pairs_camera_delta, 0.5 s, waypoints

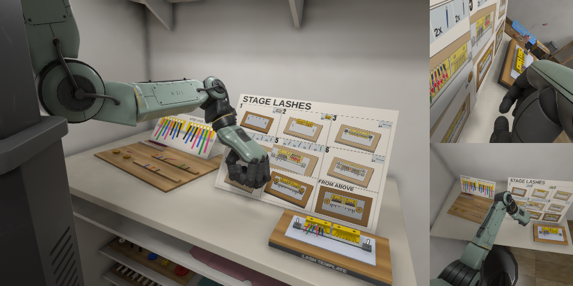R 81 116 707, -7 96 28, 80 22 -56, 0, tips 22 43 128, 24 70 131, 8 52 89, -13 48 79. Base. Camera 384, 3 -95 -32

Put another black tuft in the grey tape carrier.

position x=-145 y=-49 z=+138 rotation rx=+1.2 ry=+9.7 rz=+0.8 thumb thumb_x=+0 thumb_y=-1 thumb_z=+0 index index_x=+0 index_y=+0 index_z=+0 middle middle_x=+0 middle_y=+0 middle_z=-1 ring ring_x=+0 ring_y=+0 ring_z=+0 | base forward=+0 left=+0 turn_left=+0.0
